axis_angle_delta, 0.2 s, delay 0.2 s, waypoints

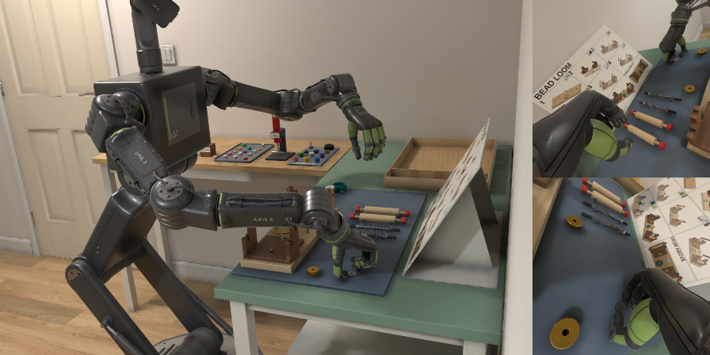R 614 -175 4, 0 0 -100, 49 87 0, 15, tips 17 26 106, 17 68 108, 6 44 74, -10 40 66, -22 39 60. L 547 193 172, 7 -15 -99, -80 58 -14, 24, tips 15 -27 124, 21 -66 125, 4 -66 125, -13 -67 122, -27 -69 109. Base. Camera 927 -1214 608, -41 85 -31, 91 41 -9

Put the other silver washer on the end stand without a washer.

right position: 0.0 0.0 -0.1; rotation: 0.76 0.02 0.65 0.6; gripper: 0.7; thumb: 0.0 0.5 0.0; index: 0.1 -0.8 0.0; middle: 0.0 0.0 -0.1; ring: 0.0 0.0 0.0; little: 0.0 0.0 0.0
left position: 0.0 0.0 0.0; gripper: 2.4; thumb: 0.0 0.1 0.0; index: 0.0 0.0 0.0; middle: 0.0 -0.1 -0.1; ring: 0.0 0.1 0.0; little: 0.0 0.0 0.0
base: 0.0 -0.1 0.0
